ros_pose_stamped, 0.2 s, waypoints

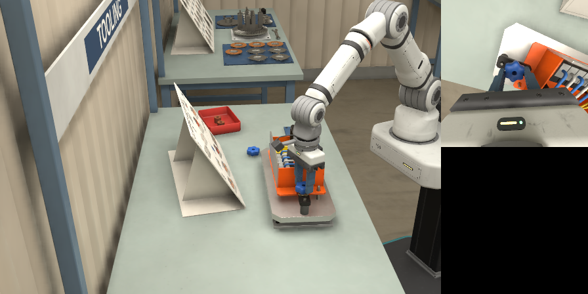R 623 205 123, 0 0 -100, 8 -100 0, 41. Camera 1286 1265 905, -32 -82 -47, -92 38 -3
pose: {position: {x: 0.6234, y: 0.2052, z: 0.1229}, orientation: {x: 0.999, y: 0.039, z: -0.001, w: 0.002}}
gripper: {position: 0.0406}

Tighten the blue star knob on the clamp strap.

pose: {position: {x: 0.6236, y: 0.2053, z: 0.1226}, orientation: {x: 0.986, y: -0.169, z: -0.001, w: 0.002}}
gripper: {position: 0.0311}
